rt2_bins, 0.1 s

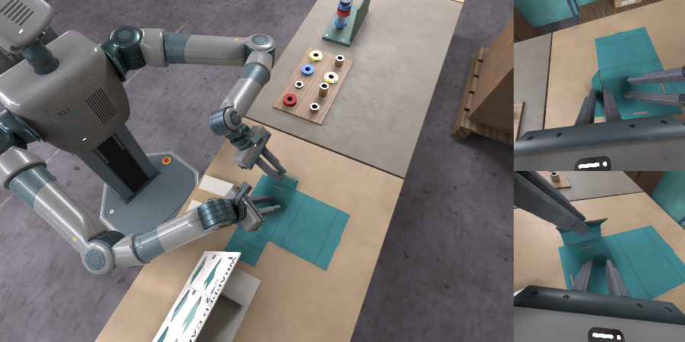R 723 171 899, 19 67 -72, 96 -28 0, 31. L 690 250 949, 59 19 -79, 20 -98 -9, 18. Base. Camera 962 -132 1855, -33 34 -88, 77 64 -4

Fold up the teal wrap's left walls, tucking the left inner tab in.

0 128 128 128 128 128 128 191 128 128 128 128 128 128 221 128 128 128
